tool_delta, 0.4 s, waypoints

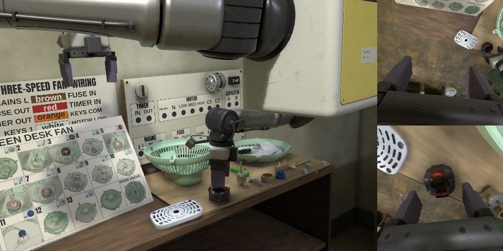R 75 348 896, -6 100 2, 27 0 96, 75. L -232 28 748, 0 100 0, 78 0 62, 94. Base. Camera 431, -1 20 98, 100 6 0

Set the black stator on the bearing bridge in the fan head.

R500500541499519501500 L499500500
